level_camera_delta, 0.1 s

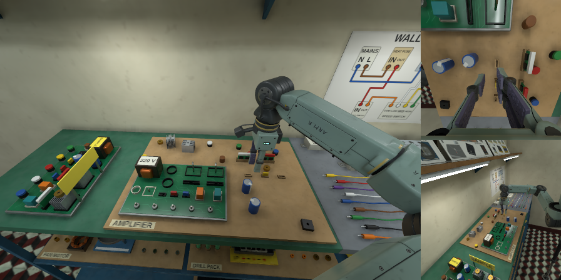R 153 412 400, -1 100 0, 6 0 100, 23. Base. Head 4 38. Camera 505, 0 62 79, 100 0 0

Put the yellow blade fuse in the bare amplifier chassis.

R536520512500500499500 B500500500
